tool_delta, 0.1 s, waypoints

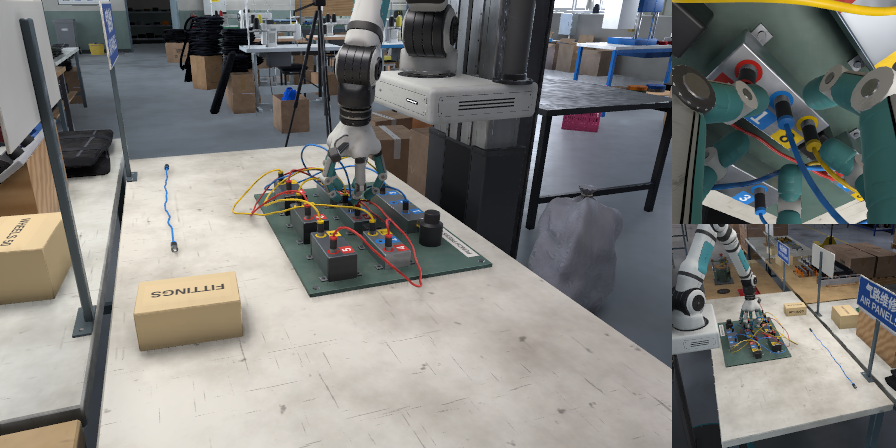R 31 353 1007, -3 99 14, -23 -14 96, 53, tips 0 -29 145, 31 -10 146, 17 31 143, -19 34 145, -31 -10 147. Base. Camera 437, 0 39 92, 100 0 0

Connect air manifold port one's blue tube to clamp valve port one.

R500498495499500500507t500487503i503499500m503498504r497495501l497499500 B501501500
